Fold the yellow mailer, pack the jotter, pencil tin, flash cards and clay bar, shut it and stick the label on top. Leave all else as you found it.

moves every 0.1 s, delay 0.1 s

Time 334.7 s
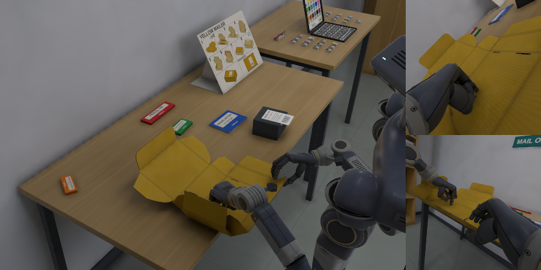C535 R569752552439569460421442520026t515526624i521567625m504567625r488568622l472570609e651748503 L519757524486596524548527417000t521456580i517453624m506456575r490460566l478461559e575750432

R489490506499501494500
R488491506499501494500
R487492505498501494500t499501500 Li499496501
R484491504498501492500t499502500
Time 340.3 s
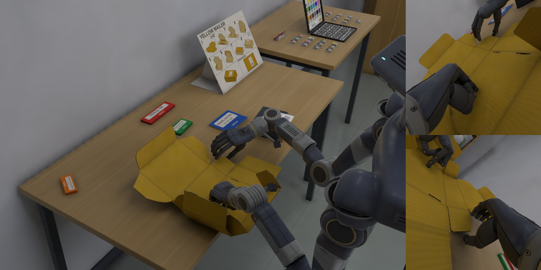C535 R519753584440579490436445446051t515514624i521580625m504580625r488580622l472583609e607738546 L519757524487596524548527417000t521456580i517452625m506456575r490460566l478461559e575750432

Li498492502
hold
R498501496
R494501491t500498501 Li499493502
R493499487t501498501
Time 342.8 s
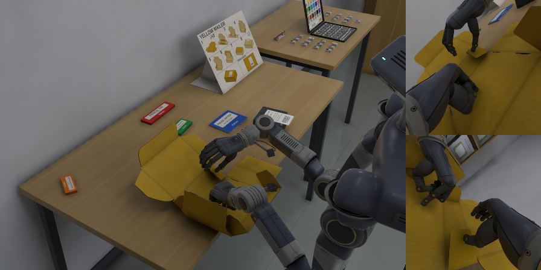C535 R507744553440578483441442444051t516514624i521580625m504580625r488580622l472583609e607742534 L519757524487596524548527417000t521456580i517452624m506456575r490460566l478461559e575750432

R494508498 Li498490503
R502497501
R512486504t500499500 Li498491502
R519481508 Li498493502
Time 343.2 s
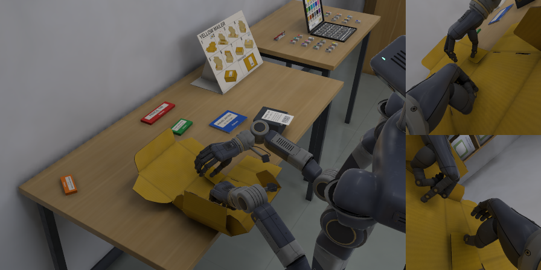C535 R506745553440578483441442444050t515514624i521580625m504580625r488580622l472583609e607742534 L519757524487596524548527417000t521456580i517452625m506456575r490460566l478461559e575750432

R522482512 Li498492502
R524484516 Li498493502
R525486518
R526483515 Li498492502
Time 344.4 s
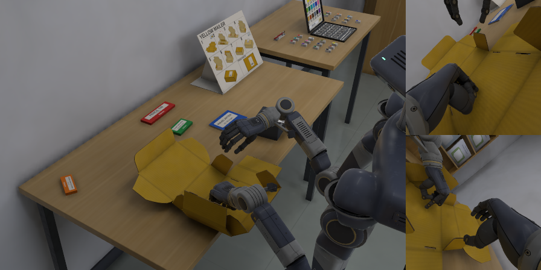C535 R526728563439578483441442444052t515513624i521580625m504580625r488580622l472583609e610742538 L519757524487596524548527417000t521456580i517452624m506456575r490460566l478461559e575750432

R496498501510493488500t501515498i500493499m500496499r500495500l500494500
R495498501511493487500t500504500i500495500m500495500r500495500l500497500
R496498501511493487500t500503500m500496500r500495500l500496500
R496498500511492487500t499500501i500497501m500496501r500496500l500496500 Li498491502
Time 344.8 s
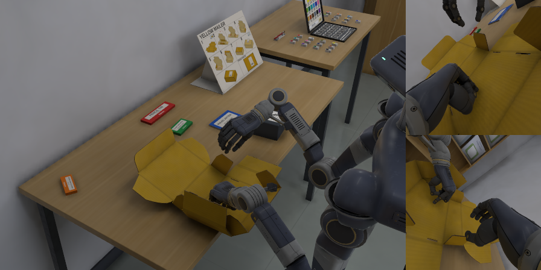C535 R525728563454588489439460432034t516524623i521573625m504575625r488573622l472575609e604737545 L519757524487596524548527417000t521456580i517452624m506456575r490460566l478461559e575750432

R496498500512492487500t500502500i500497500m500496500
R496498500512492487500t501513497i500492498m500496499l500498500
R495501500510493488500t500501500i500499500m500498500 Li498490503
R495506501509494489500t500506499i500496499m500498500
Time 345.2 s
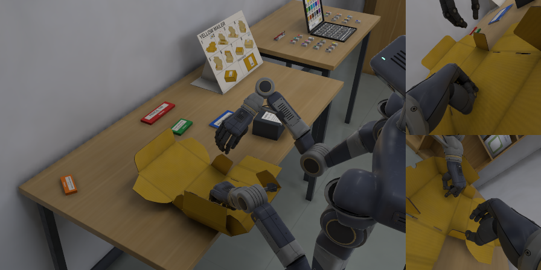C535 R524727564473596502443485419026t515527624i521567625m504569625r488569622l472572609e597728551 L519757524487596524548527417000t521456580i517453624m506456575r490460566l478461559e575750432

R495515502507496492500t499495502i500503501m500500501
R494528503503498497500
R494534503 Li498491502
R495531503t500498500
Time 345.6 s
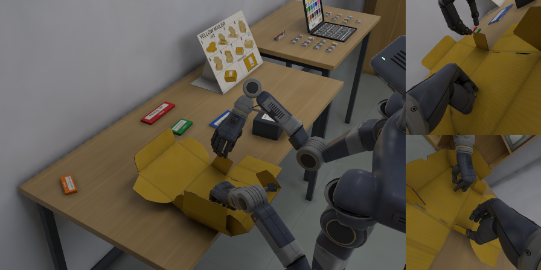C535 R522734565484598510447500415026t515527624i521567625m504569625r488569622l472571609e595726553 L519757524487596524548527417000t521456580i517452625m506456575r490460566l478461559e575750432

R497522502
R499510501
Li498490503
hold
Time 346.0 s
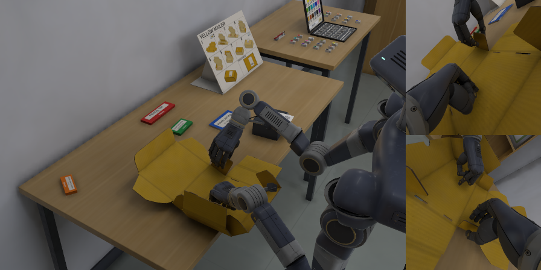C535 R521744566484598510447500415028t515525624i521568626m504569626r488569622l472571609e597728551 L519757524487596524548527417000t521456580i517452624m506456575r490460566l478461559e575750432

R499500500
Li498492502
R500500500
Rt500505500i500494500m500494500r500494500l500495500
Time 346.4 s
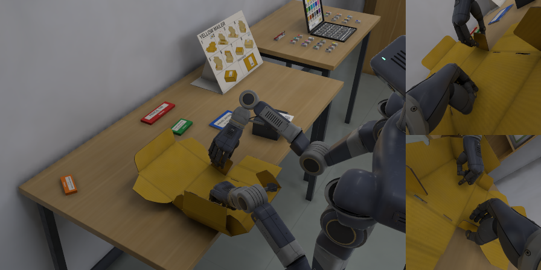C535 R521744566483598510447499415028t515525624i521568626m504569626r488569622l472571609e597728551 L519757524487596524548527417000t521456580i517451625m506456575r490460566l478461559e575750432

Li499493502
Rt500505500i500494500m500494500r500494500l500495500
Rt500504500i500494500m500494500r500494500l500494500
Rt500504500i500494500m500494500r500494500l500494500 Li499494502
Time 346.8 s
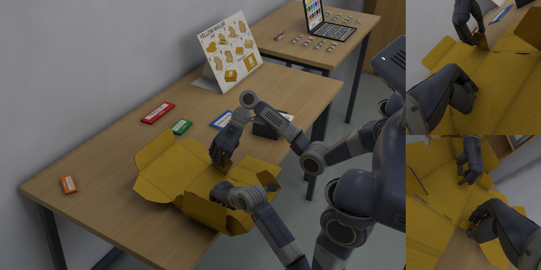C535 R521744566483598510447499415017t515530624i521562626m504562626r488563622l472565609e597728552 L519757524487596524548527417000t521456580i517452625m506456575r490460566l478461559e575750432

Rt500504500i500494500m500494500r500494500l501494500
Rt500504500i500494500m500494500r500494500l501494500 Li498493502
Rt500504500i500494500m500494500r500494500l500494500
Rt500505500i500495499m500495499r500495500l500494500
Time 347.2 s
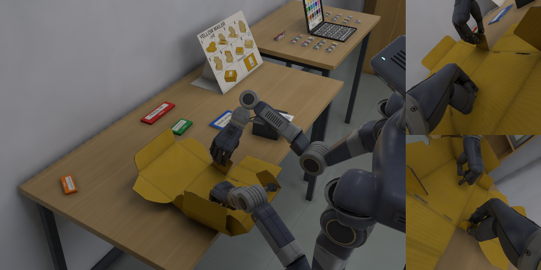C535 R521744566483598510447499415005t515535624i521555626m504555626r488555622l473558610e597728552 L519757524487596524548527417000t521456580i517452625m506456575r490460566l478461559e575750432

Rt500505500
Rt500503499i500497499r500494499l500494500
Rt501507497i500496499m500498499r500498499
Rt501511496i499493498m500497499r500497499
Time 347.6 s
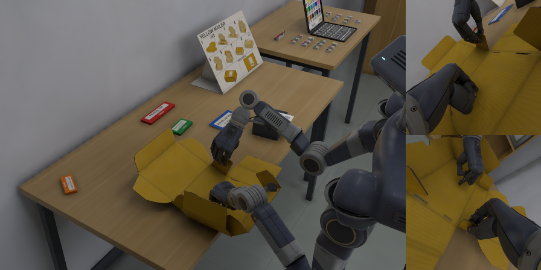C535 R521744566483598510447499415000t515536625i521551626m504552625r487551622l472550610e597728551 L519757524487596524548527417000t521456580i517452625m506456575r490460566l478461559e575750432

Rt501513496
Rm500496499
hold
Rr501497498 Li499493502
hold
R503500498501500501500
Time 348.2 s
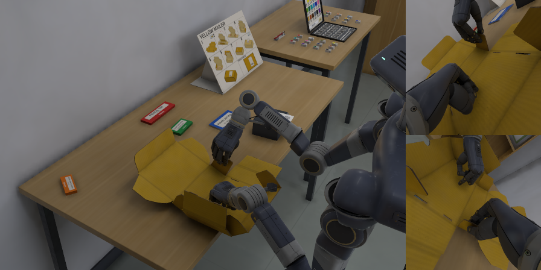C535 R521744566483598510448499415000t515537625i521550626m504551626r487551622l472549610e597728552 L519757524487596524548527417000t521456580i517452625m506456575r490460566l478461559e575750432

R510501494504500505500 Li499494502
R515503490505500508500
R517506489505500509500r500499500
R517509489506500510500 Li499495501
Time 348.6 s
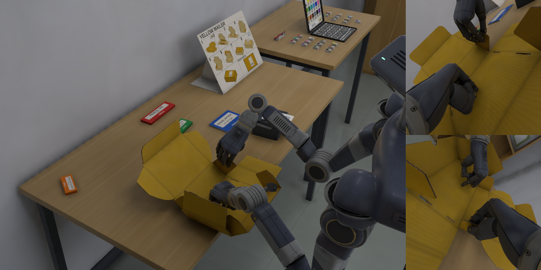C535 R525744563474595515448500415000t514537625i521550626m504551626r488550621l472549610e602734548 L519757524487596524548527417000t521456580i517452625m506456575r490460566l478461559e575750432

R517512489508501512500 Li499494501
R516514490509501513500 Li498493502
R515516491509500513500 Li499495502
R513518492509500514500t504513496r501497499
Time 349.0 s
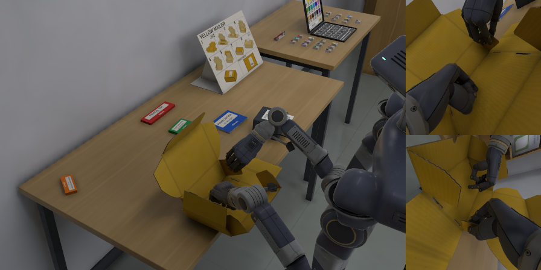C535 R531747560456585527447500415000t513537624i521550626m504551626r487551622l472549610e615744539 L519757524487596524548527417000t521456580i517451625m506456575r490460566l478461559e575750432

R512520493509500514500 Li499494501
R509518495506500510500 Li499495501
R505512498502501504500
Li499494501
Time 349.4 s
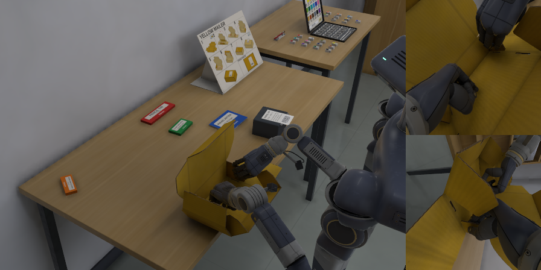C535 R534752557440572536448500415000t513537624i521550626m504551626r488551622l472550610e630750526 L519757524487596524548527417000t521456580i517452624m506456575r490460566l478461559e575750432

R501505501499500499500t506513496m501498498r500499499l501498499
hold
Li498493502
hold
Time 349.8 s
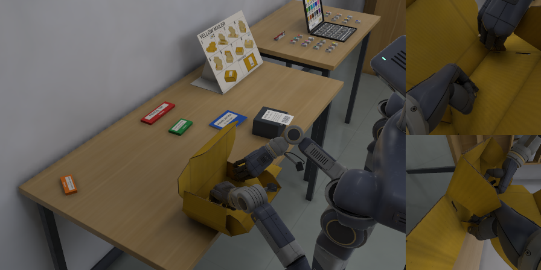C535 R535753557440571537448500415000t513537625i521550626m504551625r488551622l472550610e631750525 L519757524487596524548527417000t521456580i517452624m506456575r490460566l478461559e575750432

L500504499
R500503501 L500496500i499494501
R500502501 L503483499
R501502501 L513466495i500501500
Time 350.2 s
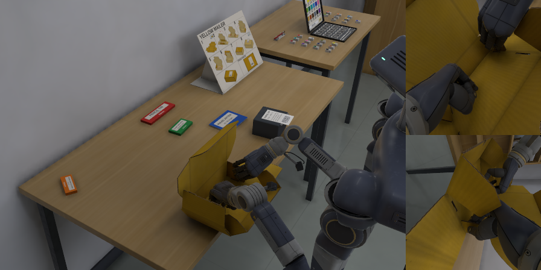C535 R534753557440571537448500415000t514537624i521550626m505551625r488551621l472550610e631750525 L519756524487597522548526416000t521456580i517449626m506456575r490460566l478461559e574750433

Rt506513496m500498500r500499500 L521460491501500501500i500502499
L523461490502502501500
L524470492503506501500i500502500
L526483494507510502500
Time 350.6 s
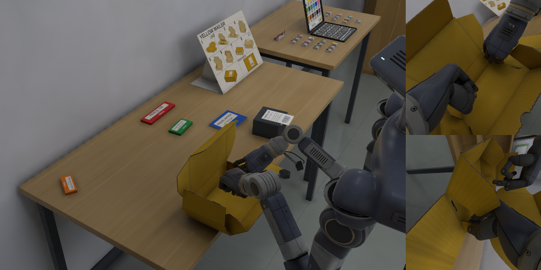C535 R534752557440571537448500415000t514537625i521550626m504551626r487551622l472550610e631750525 L529738521487596526544529415000t521456580i517451625m506456575r490460566l478461559e572750435

L527492495509513502500
L527493495510514502500
L527493496510514503500
L527494496510514503500
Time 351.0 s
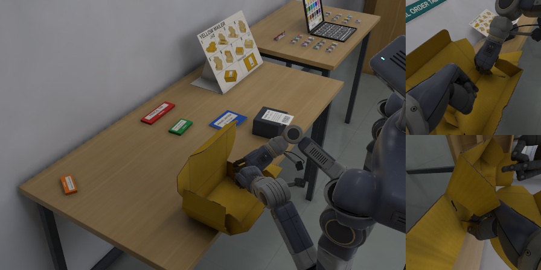C535 R534752557440571537448500415000t514537625i521550626m504551626r487551622l472550610e631750525 L540735519489591540528541413000t521456580i517453624m506456575r490460566l478461559e580751429

Rt507514495i500495498l500499499 L528495496510514503500
L528497497509513502500
L530502500507510502500
L535512504
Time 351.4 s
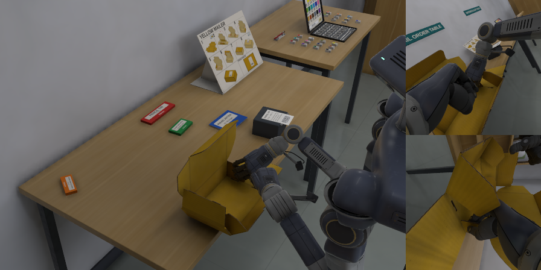C535 R534752557440571536448500415000t515537624i521551626m504551626r487551622l472550609e631750526 L554733519495583555507555417000t521456580i517453624m506456575r490460566l478461559e593749419

L535521507501501500500
L528526508
L519530507
L510534506
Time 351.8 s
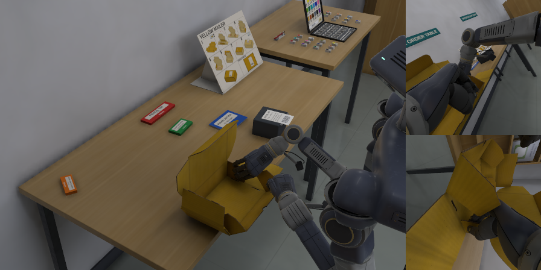C535 R534752557440571536448500415000t515538624i521551626m504551626r487551622l472550609e631750526 L566742522495583556506556417000t521456580i517453624m506456575r490460566l478461559e600747412

L501529507
L489514510
L482500512
L484491510
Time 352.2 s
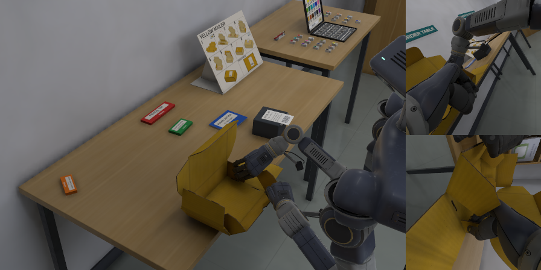C535 R534752557440571536448500415000t515538624i521551626m504551626r487551622l472550609e631750526 L564752526495583556506556417000t521456580i517453624m506456575r490460566l478461559e601746410

L488486508
L488485508
L485485509i500498501
Rt504512496i499491497r500499499l501500500 L483488510i499497501
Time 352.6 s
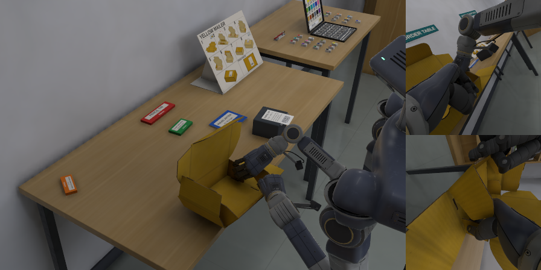C535 R534753558441572536448500415000t517538624i521552626m504551626r488550622l472549609e630750526 L558746530496583556506556417000t521456580i518455624m506456575r490460566l478461559e594749417

L487492508i499496501
L494496504i499495502
Li499494502
hold
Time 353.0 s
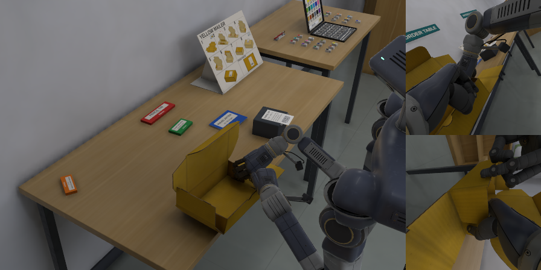C535 R534753558441572536448500415000t516538624i521551626m504551626r487550621l473550609e631750526 L553744533496583556506556417000t521456580i517454624m506456575r490460566l478461559e588750422

L500499499
R501502499501500502500 Li499496501
R502503498504500506500
R502503498506500509500t503512496i499493497 Li499496501
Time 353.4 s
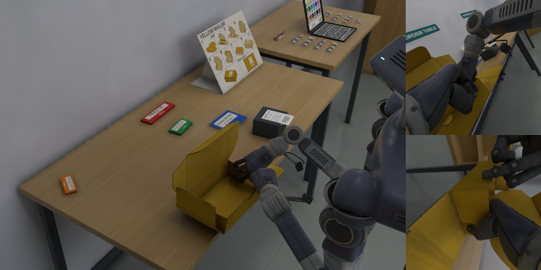C535 R534753558439569538448500415000t516538624i521551626m504551626r487550621l472550609e631750525 L553744533496583556506556417000t521456580i517453624m506456575r490460566l478461559e588750422

R502503499506500510500 Li499494502
R502503499505501508500 Li499493502
R502503499 Li499494502
hold
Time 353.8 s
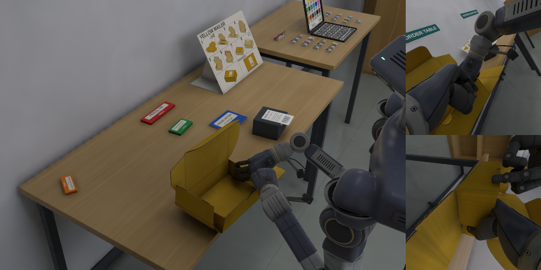C535 R535752558431558543447500415000t516538624i521552626m504551626r487550621l473549609e638751519 L553744533496583556506556417000t521456580i517450625m506456575r490460566l478461559e588750422

hold
R501504498501499501500t502515495i499490497m500496498 Li500499500
Rt503526488i498484493m500493496r501497499 L501500500i500500499
Rt505536480i498478489m500490494r501496498 L506499495i500501500
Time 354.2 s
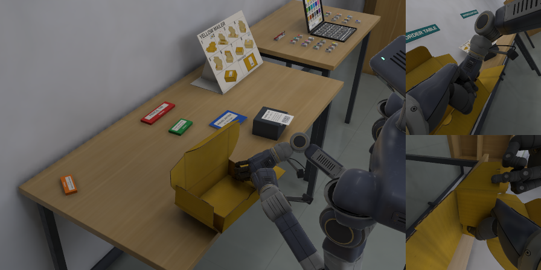C535 R535752558431559543447500415000t516538624i521552626m504551626r487550621l473549609e637751519 L553744533496583556506556417000t521456580i517451625m506456575r490460566l478461559e588750422

Ri498478489 L512497490
R501504499t506536480i499477489l501499500 L514496488i501504499
L511493488i500502499
Rt505535481 L504482488
